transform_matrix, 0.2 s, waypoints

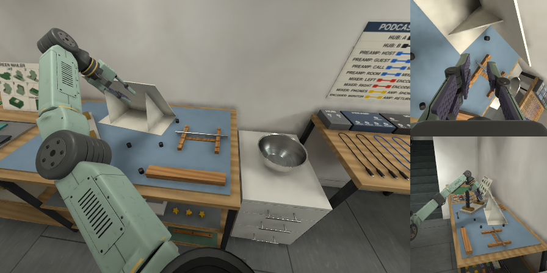R 842 347 262, 44 -38 -81, 51 -64 57, 26. Base. Camera 240 3 561, 75 3 -66, 3 -100 0
matrix: 0.741 0.510 0.437 0.842 0.666 -0.641 -0.382 0.347 0.086 0.574 -0.814 0.262; gripper: 0.026
base: 0.000 0.000 0.000

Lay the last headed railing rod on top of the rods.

matrix: 0.741 0.510 0.437 0.842 0.666 -0.641 -0.382 0.347 0.085 0.574 -0.815 0.262
base: -0.003 -0.022 0.000
